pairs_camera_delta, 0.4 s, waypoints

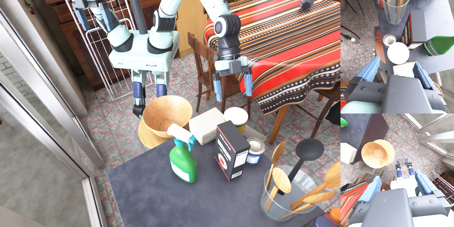R -268 -323 735, 12 68 73, -95 -13 28, 94. L 221 -64 687, 18 95 25, -98 19 -1, 94. Camera 1479, -12 -67 -73

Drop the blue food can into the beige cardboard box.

R: position x=+0 y=+0 z=+0 | L: position x=+18 y=+102 z=+33 rotation rx=+0.2 ry=-0.1 rz=+0.1
